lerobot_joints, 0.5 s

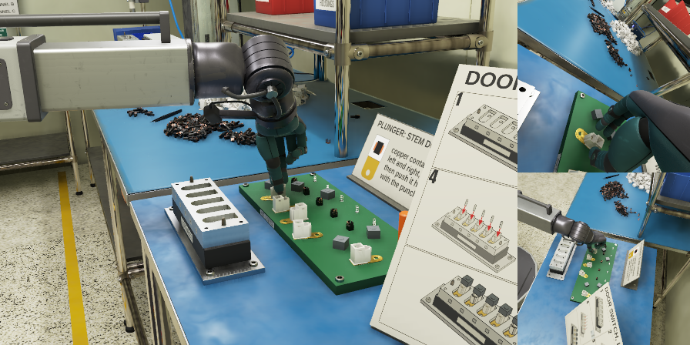R joints 10 88 164 35 -76 -86, 735 -15 45, 12 -6 -99, 37 93 -1, 24, tips 15 28 122, 23 67 123, 6 67 123, -8 31 78, -18 32 71. Torso joints 584. Base. Camera 420 -818 368, 31 89 -34, 94 -34 -4
{"j1.pos": 10.1, "j2.pos": 88.4, "j3.pos": 164.0, "j4.pos": 35.4, "j5.pos": -75.6, "j6.pos": -86.0, "grip.pos": 26, "thumb_x.pos": 15.3, "thumb_y.pos": 28.4, "thumb_z.pos": 122.1, "index_x.pos": 23.3, "index_y.pos": 67.3, "index_z.pos": 122.9, "middle_x.pos": 6.5, "middle_y.pos": 67.1, "middle_z.pos": 122.8, "ring_x.pos": -8.5, "ring_y.pos": 31.1, "ring_z.pos": 78.2, "little_x.pos": -18.5, "little_y.pos": 31.8, "little_z.pos": 70.6, "t1.pos": 584.2, "forward.pos": 0.0, "left.pos": 0.0, "turn_left.pos": 0.0}

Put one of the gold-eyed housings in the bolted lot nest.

{"j1.pos": 10.1, "j2.pos": 87.8, "j3.pos": 164.2, "j4.pos": 35.5, "j5.pos": -75.1, "j6.pos": -86.4, "grip.pos": 25, "thumb_x.pos": 15.3, "thumb_y.pos": 29.4, "thumb_z.pos": 122.1, "index_x.pos": 23.3, "index_y.pos": 66.4, "index_z.pos": 122.9, "middle_x.pos": 6.0, "middle_y.pos": 66.7, "middle_z.pos": 123.4, "ring_x.pos": -8.5, "ring_y.pos": 30.8, "ring_z.pos": 78.3, "little_x.pos": -18.1, "little_y.pos": 32.0, "little_z.pos": 71.1, "t1.pos": 584.2, "forward.pos": 0.0, "left.pos": 0.0, "turn_left.pos": 0.0}
